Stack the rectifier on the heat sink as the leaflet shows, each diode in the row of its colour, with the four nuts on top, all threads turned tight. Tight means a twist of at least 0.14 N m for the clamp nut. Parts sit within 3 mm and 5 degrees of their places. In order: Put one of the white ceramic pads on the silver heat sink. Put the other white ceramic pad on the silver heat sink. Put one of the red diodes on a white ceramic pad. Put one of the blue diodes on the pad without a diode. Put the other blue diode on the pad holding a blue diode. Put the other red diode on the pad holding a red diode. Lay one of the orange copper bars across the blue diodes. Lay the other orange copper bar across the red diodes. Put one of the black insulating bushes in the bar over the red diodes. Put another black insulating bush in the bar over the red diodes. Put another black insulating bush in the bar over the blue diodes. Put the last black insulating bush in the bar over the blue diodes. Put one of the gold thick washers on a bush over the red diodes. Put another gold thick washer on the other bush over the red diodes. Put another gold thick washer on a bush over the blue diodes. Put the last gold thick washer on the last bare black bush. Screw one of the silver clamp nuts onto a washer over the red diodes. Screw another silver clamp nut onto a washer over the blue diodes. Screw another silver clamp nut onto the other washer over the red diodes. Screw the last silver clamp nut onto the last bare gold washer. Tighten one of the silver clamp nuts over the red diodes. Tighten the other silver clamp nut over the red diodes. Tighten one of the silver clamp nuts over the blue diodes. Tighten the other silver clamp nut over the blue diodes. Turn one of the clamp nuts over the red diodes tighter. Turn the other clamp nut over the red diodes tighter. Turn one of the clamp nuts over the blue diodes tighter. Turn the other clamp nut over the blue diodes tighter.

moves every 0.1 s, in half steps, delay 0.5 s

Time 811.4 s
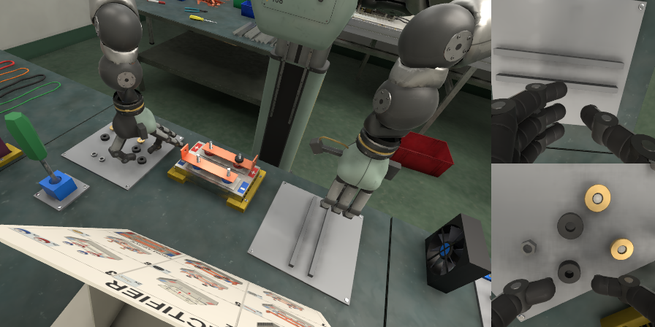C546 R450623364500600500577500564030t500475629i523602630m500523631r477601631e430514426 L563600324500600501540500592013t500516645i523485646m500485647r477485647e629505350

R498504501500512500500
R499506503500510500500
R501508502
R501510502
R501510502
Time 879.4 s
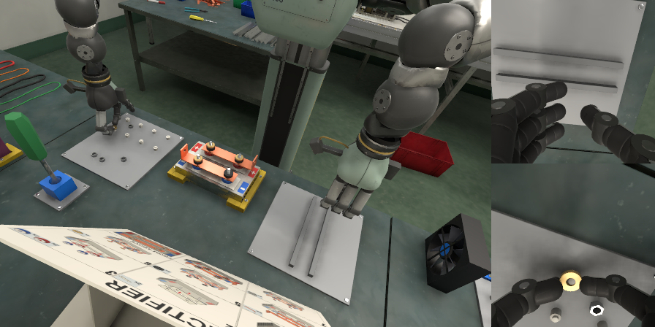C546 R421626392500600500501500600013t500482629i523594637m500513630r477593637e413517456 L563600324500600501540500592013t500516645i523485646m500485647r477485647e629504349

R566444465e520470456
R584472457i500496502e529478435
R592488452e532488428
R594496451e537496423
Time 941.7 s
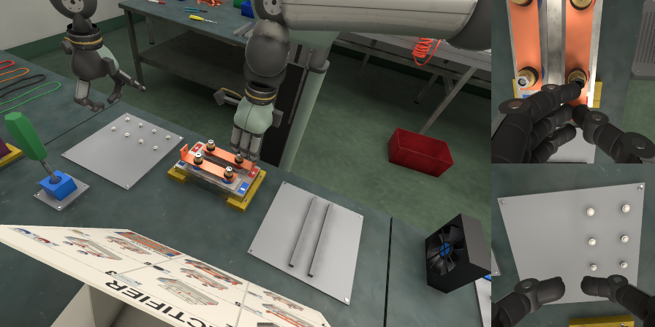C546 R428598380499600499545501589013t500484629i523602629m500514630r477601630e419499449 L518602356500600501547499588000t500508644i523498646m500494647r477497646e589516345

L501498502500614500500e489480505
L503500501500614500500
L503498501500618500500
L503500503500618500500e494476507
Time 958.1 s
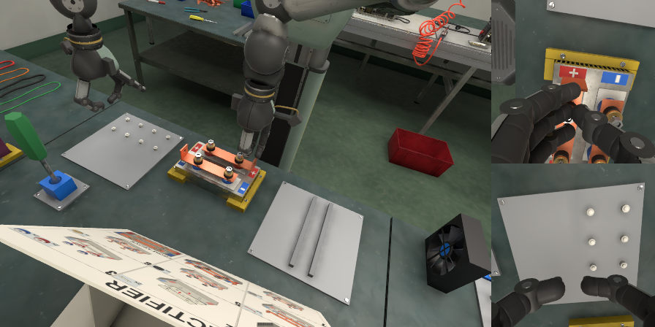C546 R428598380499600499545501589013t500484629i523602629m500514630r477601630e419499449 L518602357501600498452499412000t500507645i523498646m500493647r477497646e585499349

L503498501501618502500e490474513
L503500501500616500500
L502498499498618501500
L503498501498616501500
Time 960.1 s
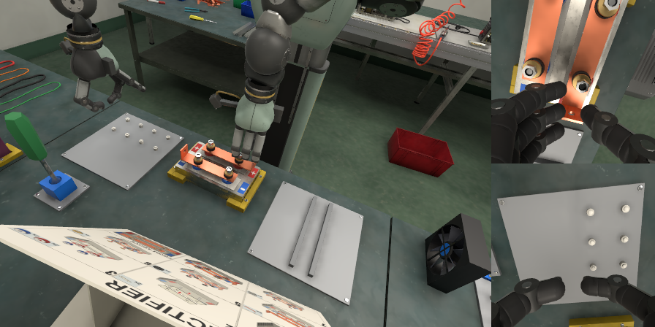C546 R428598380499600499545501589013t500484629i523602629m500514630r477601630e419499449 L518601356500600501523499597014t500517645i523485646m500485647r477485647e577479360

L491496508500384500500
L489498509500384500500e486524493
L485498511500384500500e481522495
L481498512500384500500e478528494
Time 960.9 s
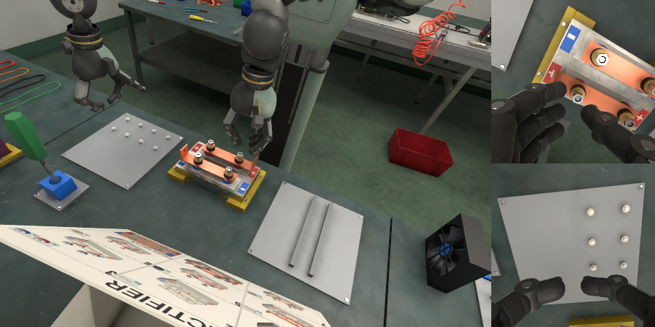C546 R428598380499600499545501589013t500484629i523602629m500514630r477601630e419499449 L515596358499600499400499492014t500517645i523485646m500485647r477485647e583490352

L477498512501382502500e474526500
L477498512502382499500e471508508
L480498513502382499500e471496513
L481498511500384500500e476498510
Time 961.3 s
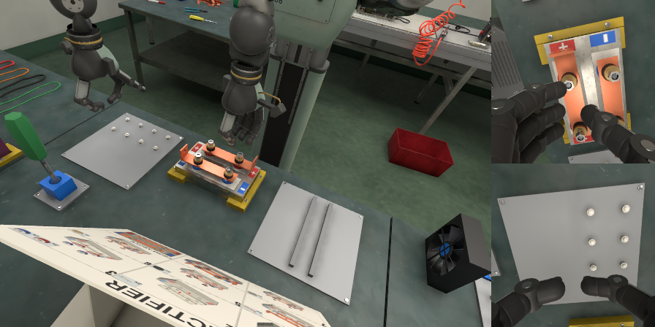C546 R428598380499600499545501589013t500484629i523602629m500514630r477601630e419499449 L510596361500600498442499418014t500517645i523485646m500485647r477485647e578494352

L484498509500384500500e479504507
L486498508500382500500e483506505
L490500507500380500500e486508504
L493502505500380500500e493514499
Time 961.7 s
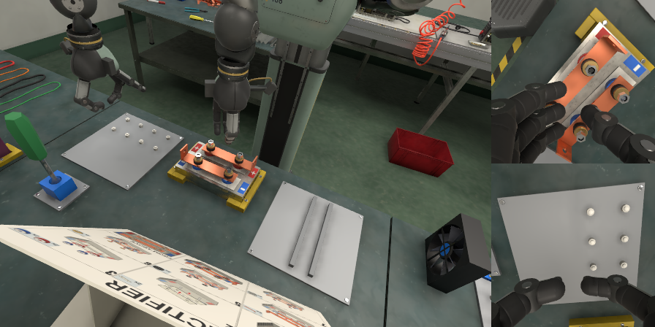C546 R428598380499600499545501589013t500484629i523602629m500514630r477601630e419499449 L505596363501600499518499402014t500517645i523485646m500485647r477485647e573498353

L497506503500384500500e496508500
L501512502501382502500
L503516501498388501500e504530489
L504514500500414500500
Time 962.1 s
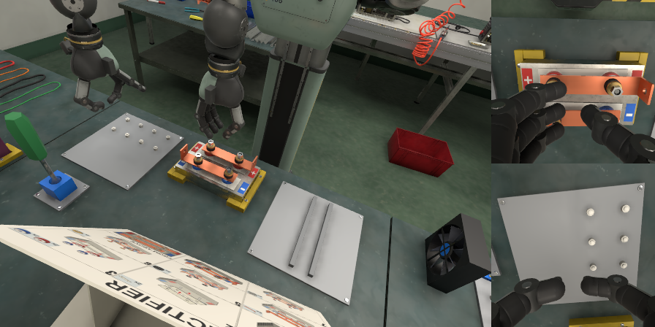C546 R428598380499600499545501589013t500484629i523602629m500514630r477601630e419499449 L500596365502600501593499462014t500517645i523485646m500485647r477485647e568498355

L502510499500440500500
L503508501500456500500
L503508503500458500500e501542491
L504506500500464500500e504576485
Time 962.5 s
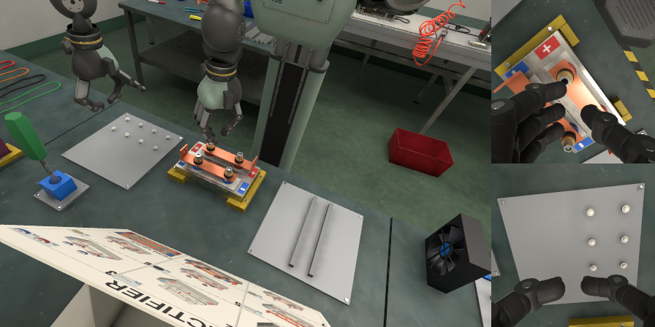C546 R428598380499600499545501589013t500484629i523602629m500514630r477601630e419499449 L499598366501600502588499548014t500517645i523485646m500485647r477485647e568501354

L504504498500480500500e502562490
L504502498
hold
hold
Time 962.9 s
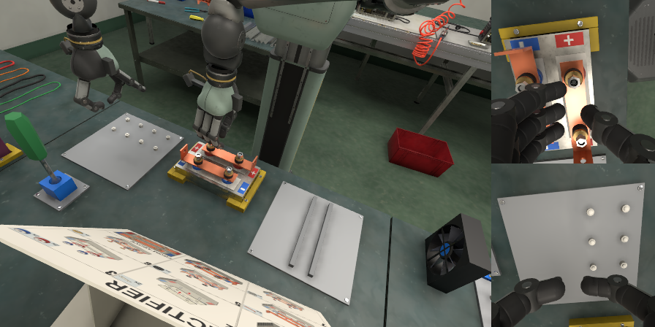C546 R428598380499600499545501589013t500484629i523602629m500514630r477601630e419499449 L499600366500600502560498580014t500517645i523485646m500485647r477485647e568506352

hold
hold
L503498501500506500500t500497500i500502500m500502500r500503500
L503498501500518500500t500494500i500505500m500505500r500506500e498486501
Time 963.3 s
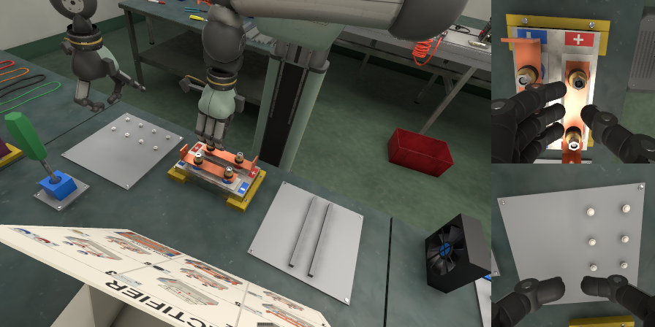C546 R428598380499600499545501589013t500484629i523602629m500514630r477601630e419500450 L499602365500600502546498589014t500517645i523485646m500485647r477485647e569517350

L503498501500556500500
L501498502501596502500t500494500i500505500m500505500r500506500
L502498504501612502500t500494500i500505500m500505500r500506500
L501498502498614501500t500494500i500505500m500505500e492474508
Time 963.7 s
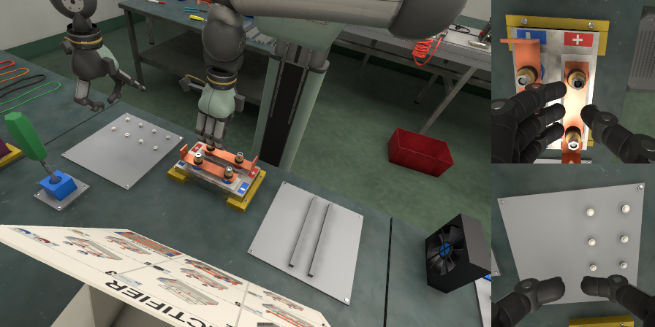C546 R428598380499600499545501589013t500484629i523602629m500514630r477601630e419500450 L499601365500600502546498589014t500517645i523485646m500485647r477485647e569517350

L503498501498616501500i500505500m500505500
L503498503500618500500t500496498i500501499m500502499r500503499e491470510
L503498503500620500500t500495498i500501500m500503499
L503498501500616500500t500496498i500501500
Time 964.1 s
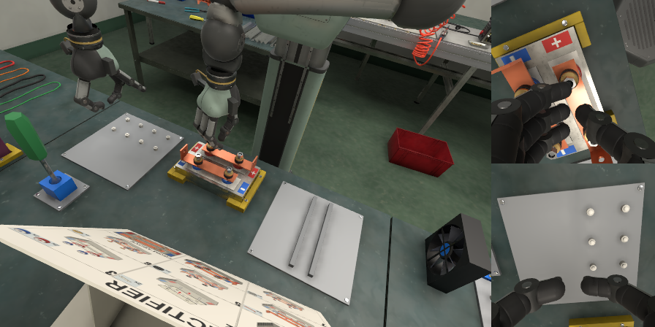C546 R428598380499600499545501589013t500484629i523602629m500514630r477601630e419499449 L499601365501600502584498554003t500511645i523490647m500490647r477492647e568513351

L503498503500614500500t500496499i500501500m500504499
L503498501500618500500e494470511
L503498501500616500500
L503498501498618501500t500497499e493468514
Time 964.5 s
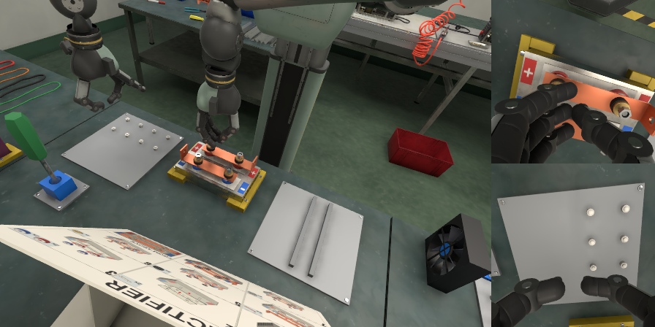C546 R428598380499600499545501589013t500484629i523602629m500514630r477601630e419499449 L499601366502600501598499479000t500507646i523494646m500492647r477495647e567507353

L503498503501616502500t500498499
L503496503500618500500
L503498501498616501500e493468518
L503498501500616500500
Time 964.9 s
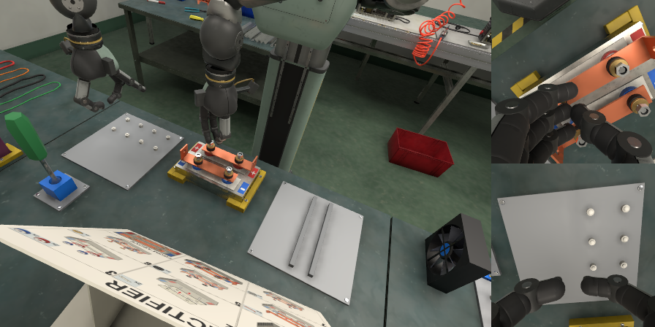C546 R428598380499600499545501589013t500484629i523602629m500514630r477601630e419499449 L499601366502600499535499406000t500506645i523495646m500492648r477497646e566501355

L503498501500614500500
L504498500500618500500
L504498498498616501500e492470521
L502498499499616503500
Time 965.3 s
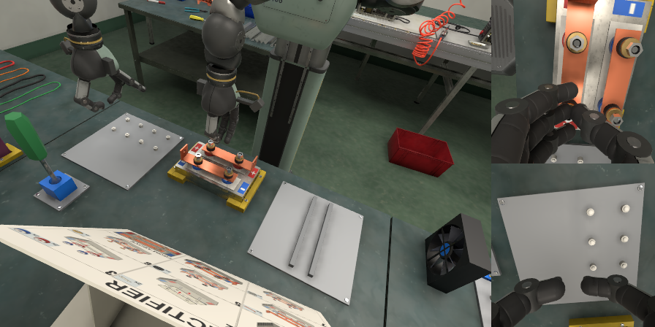C546 R428598380499600499545501589013t500484629i523602629m500514630r477601630e419499449 L499601366501600498449499414000t500506646i523495646m500492648r477497646e565494358

L503498501500618500500
L503498501500616500500
L502498499500618500500e482474529
L502498499500616500500
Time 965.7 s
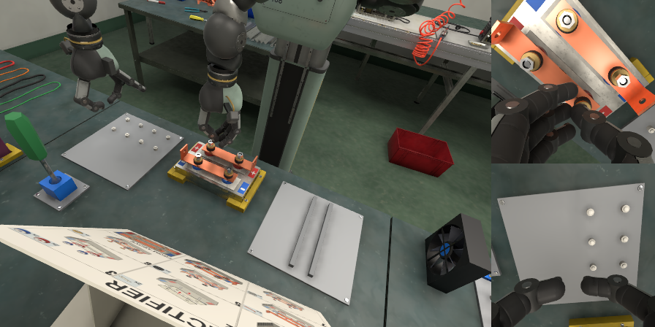C546 R428598380499600499545501589013t500484629i523602629m500514630r477601630e419499449 L499601366500600499403499474000t500506646i523495646m500492648r477497646e563487362

L503498501498616501500
L501498502499612503500
L503498501500612500500t500500499i500498500m500501499r500498500
L503498501500610500500t500505499i500494500m500497499r500493500
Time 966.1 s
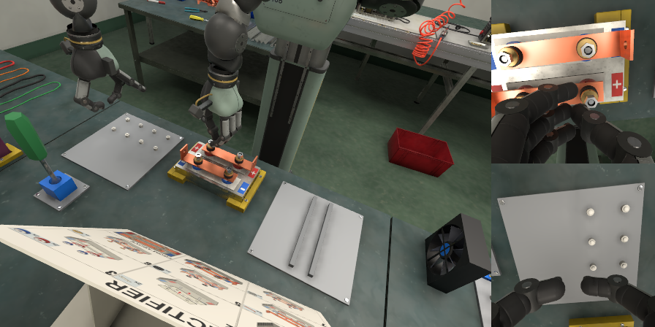C546 R428598380499600499545501589013t500484629i523602629m500514630r477601630e419499449 L499601366499600500426499567000t500506646i523495646m500492648r477497646e561481367

L503498501500572500500t500509499i500491500m500494499r500489500
Lt500509500i500492501m500494500r500490501
L503498501500504500500m500495500
Li500497500r500497500
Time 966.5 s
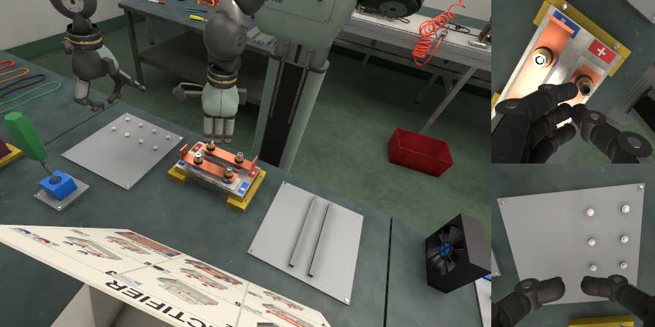C546 R428598380499600499545501589013t500484629i523602629m500514630r477601630e419499449 L499601365499600501504499600000t500506646i523495646m500492648r477497646e557476374

L503498501500494500500e505510487
L503494501501454502500e522522460
L503490501501408502500e539536438
L504488500500386500500e541550433
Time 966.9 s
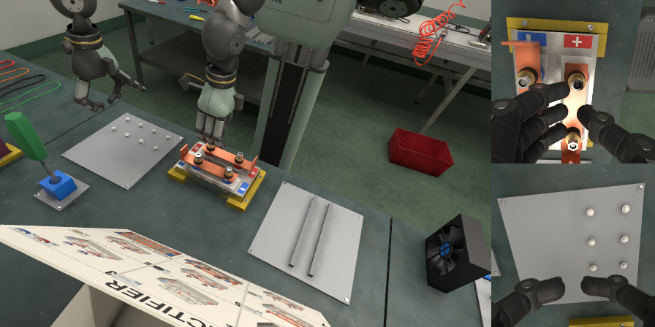C546 R428598380499600499545501589013t500484629i523602629m500514630r477601630e419499449 L499601365500600502546498589010t500514645i523487647m500487647r477487647e554474378

L506488499500382500500e532548447
L504492500500384500500
L503496503500382500500
L502498504502384499500
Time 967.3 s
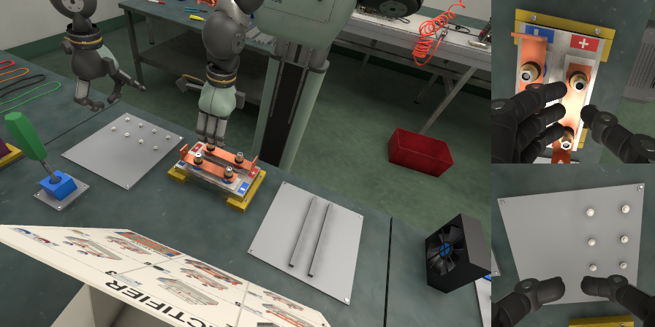C546 R428598380499600499545501589013t500484629i523602629m500514630r477601630e419499449 L499601366500600502533498594014t500516645i523485646m500485647r477485646e557475375

L501498502502380499500
L503500501500380500500
L504500500500382500500e501528487
L503498503500382500500
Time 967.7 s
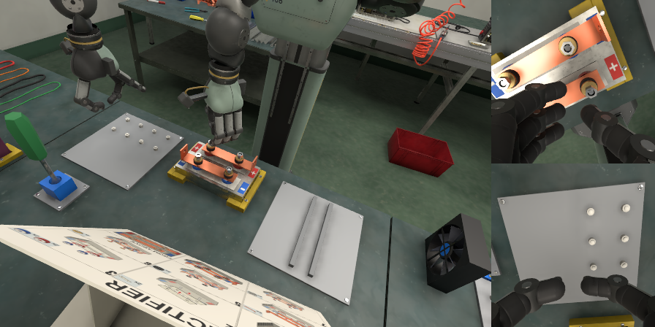C546 R428598380499600499545501589013t500484629i523602629m500514630r477601630e419499449 L499599365498600500439499579014t500516645i523485646m500485647r477485646e565484363

L502498504500384500500
L501498502500382500500e495522493
L503500501500382500500
L503500503502380499500e497526493
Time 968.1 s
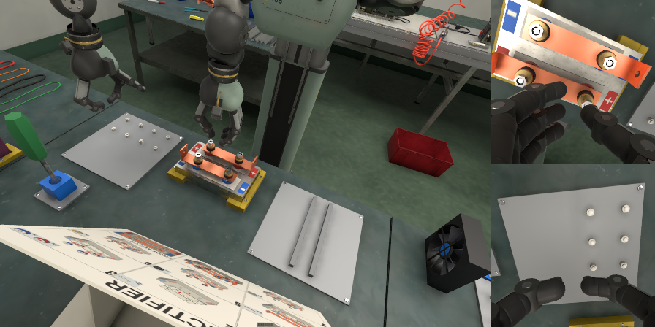C546 R428598380499600499545501589013t500484629i523602629m500514630r477601630e419499449 L499599365499600499400499501014t500516645i523485646m500485647r477485646e567491358

L503500501502384499500
L500498500500384500500e494508501
L503498501500382500500e493494505
L503496501500382500500e495496504
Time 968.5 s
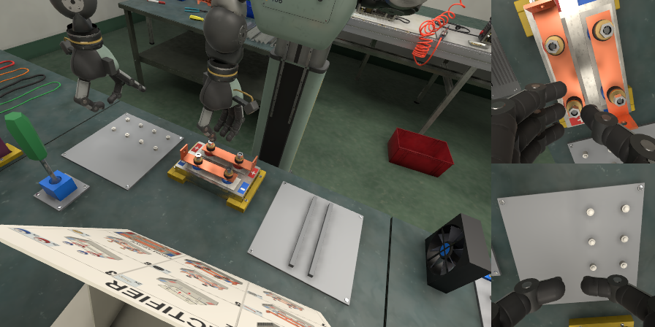C546 R428598380499600499545501589013t500484629i523602629m500514630r477601630e419499449 L499598365500600498437498423014t500516645i523485646m500485647r477485646e567496356

L503498501500382500500e497506499
L503500501500382500500e499506498
L502500499500380500500e500500500
L504498498500382500500e502502499
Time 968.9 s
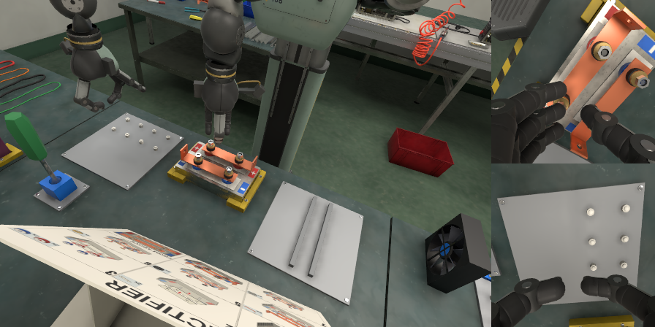C546 R428598380499600499545501589013t500484629i523602629m500514630r477601630e419499449 L499599366501600499521499402014t500516645i523485646m500485647r477485646e567501355

L503496501500382500500e503506497
L503498501500382500500e506514493
L504500500500386500500
L503504501501410502500
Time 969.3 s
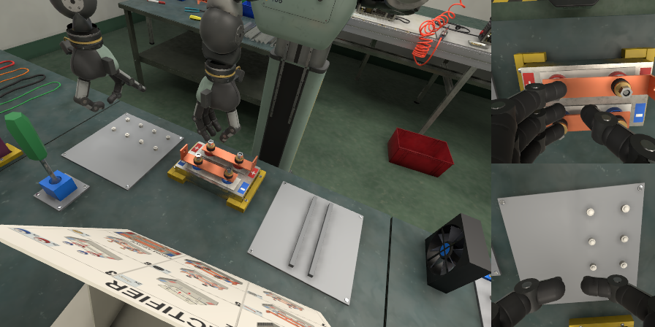C546 R428598380499600499545501589013t500484629i523602629m500514630r477601630e419499449 L499599366502600500589499455014t500516645i523485646m500485647r477485646e566500355

L503506501500440500500
L504508500500452500500e498516496
L503508501500454500500e500516496
L502508504500456500500t500499500m500501500e503560488
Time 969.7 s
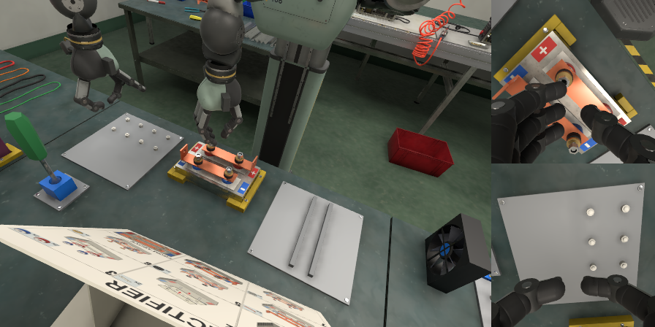C546 R428598380499600499545501589013t500484629i523602629m500514630r477601630e419499449 L499599365501600501591498542014t500516645i523485646m500485647r477485646e567501354

L503506501500470500500t500495500i500504500m500504500r500504500e503572488
L506504498t500494500m500505500
Lt500494500i500504500m500505500r500504500
L503498503t500494500i500505500m500505500r500505500
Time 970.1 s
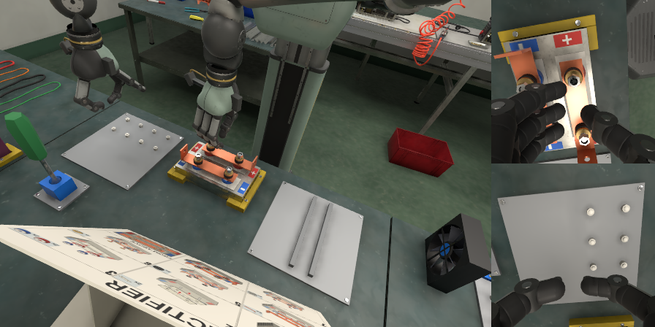C546 R428598380499600499545501589013t500484629i523602629m500514630r477601630e419499449 L499600365500600502564499577014t500516645i523485646m500485647r477485646e568506352

Lt500494500m500505500
Li500505500m500506500r500505500
Li500505500r500505500
L503498501500504500500t500497499i500501500m500502499r500501500
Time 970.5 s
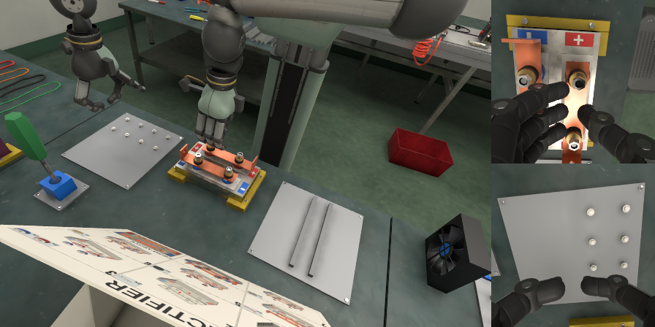C546 R428598380499600499545501589013t500484629i523602629m500514630r477601630e419499449 L499602365500600502546498589008t500513645i523487646m500488647r477488646e569516350

L503498501500510500500t500495497i500501499m500504498r500501499
L503498501498542501500t500495498e495482504
L503498501498586501500t500495498i500501500r500501500
L502496504500612500500
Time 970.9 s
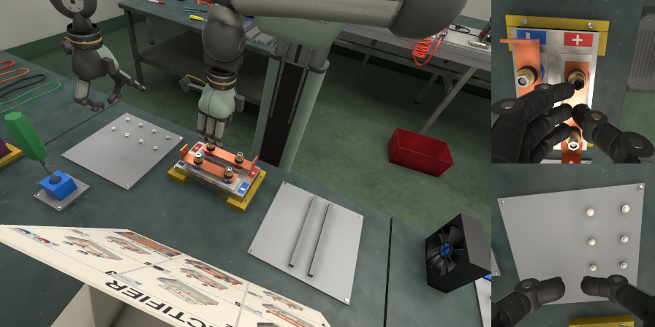C546 R428598380499600499545501589013t500484629i523602629m500514630r477601630e419499449 L499601365500600502546498589000t500508646i523493647m500493648r477493647e569516350

L502498504500616500500
L503498501500616500500e492474508
L503498501500616500500
L503498501500618500500
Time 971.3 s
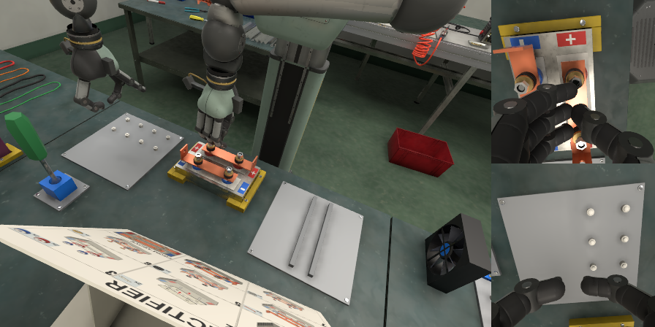C546 R428598380499600499545501589013t500484629i523602629m500514630r477601630e419499449 L499602365500600501558499581000t500507645i523494646m500493647r477495646e569515351

L503500503500618500500t500497499e493474509
L502498504500618500500
L502496504500618500500m500504499
L503498501500614500500t500497498e496472511
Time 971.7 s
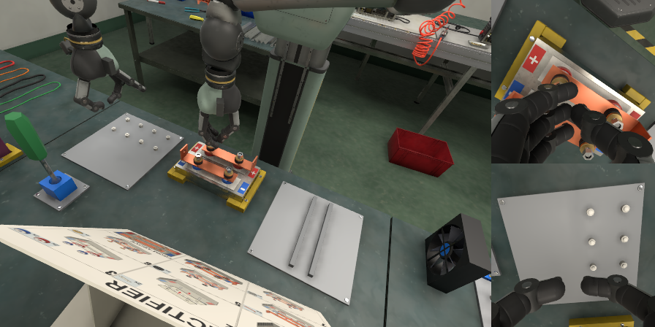C546 R428598380499600499545501589013t500484629i523602629m500514630r477601630e419499449 L499601365502600501600498497000t500506645i523495646m500492647r477495646e567509352

L504498500500616500500
L504498500500618500500e495470513
L503498503500616500500m500504498
L503498501501616502500e494468516
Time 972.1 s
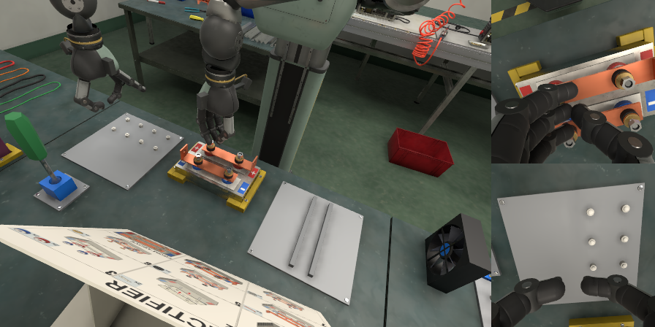C546 R428598380499600499545501589013t500484629i523602629m500514630r477601630e419499449 L499602366502600499568498427000t500506645i523495646m500492647r477495646e566503354

L503498501501616502500
L503498501498618501500
L503498501498616501500
L503498501500614500500e492472521
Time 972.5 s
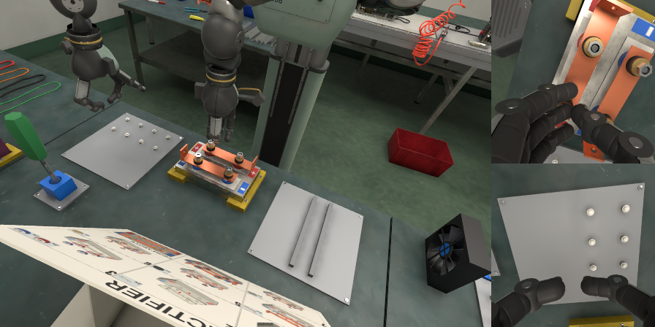C546 R428598380499600499545501589013t500484629i523602629m500514630r477601630e419499449 L499602366501600499476499403000t500507645i523495646m500492648r477495646e565496357

L504498498500616500500m500503499
L502498499498616501500
L502498499499616503500
L503498501500616500500e483476527
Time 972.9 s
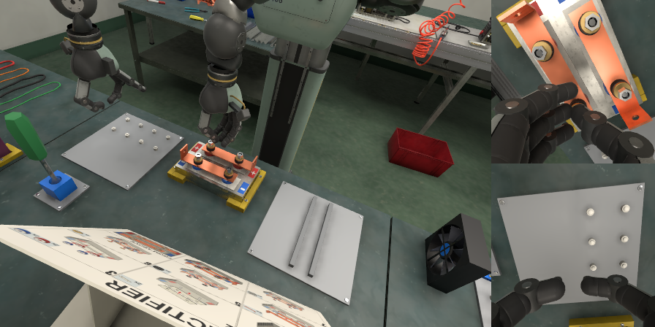C546 R428598380499600499545501589013t500484629i523602629m500514630r477601630e419499449 L499602366500600498409499458000t500507645i523495646m500492647r477495646e564489360

L503498501500618500500
L501498502500616500500
L503498501500614500500
L503498501498614501500t500499499i500499500m500502499r500499500
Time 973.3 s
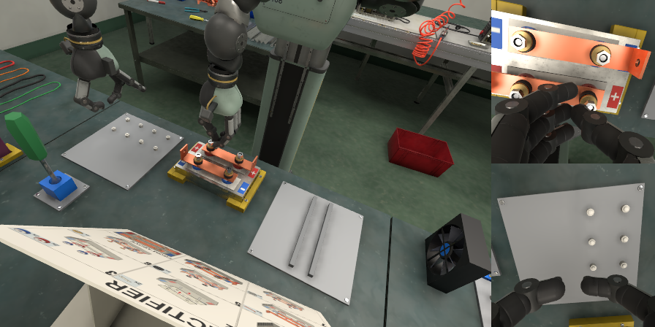C546 R428598380499600499545501589013t500484629i523602629m500514630r477601630e419499449 L499602365499600499410499543000t500507645i523495646m500492647r477495646e562483365

L500498500499616503500t500505499i500495500m500497499r500495500
L501498502500586500500t500510500i500491500m500493499r500491500
L503498501500536500500t500511500i500491500m500492499r500491500
Lt500508500m500494500
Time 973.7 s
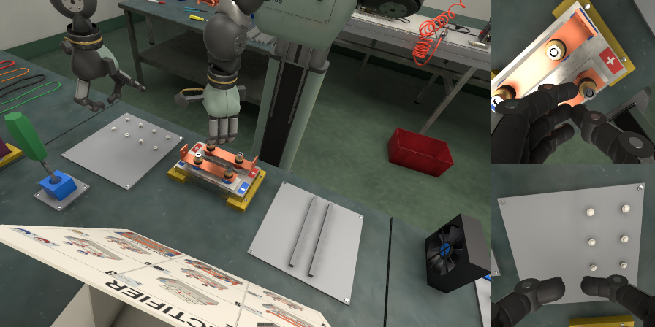C546 R428598380499600499545501589013t500484629i523602629m500514630r477601630e419499449 L499602365499600501476499597000t500506645i523495646m500492647r477495646e559477371

Lt500504500
hold
L503494503500470500500e516516471
L503490503500422500500t500499500m500501500e536534441
